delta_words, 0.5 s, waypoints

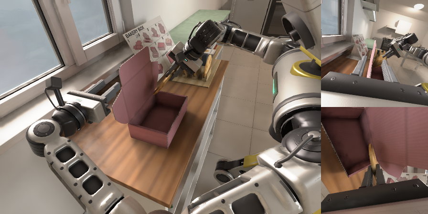R 20 338 612, -56 79 24, -73 -61 32, 10. L -162 263 434, 40 0 92, 92 -1 -40, 43. Base. Camera 525, -3 63 78, 100 5 0

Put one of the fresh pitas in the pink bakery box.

R left 21 down 66 near 75 tipaway 5 tipleft 11 close 3 L right 0 B500500500
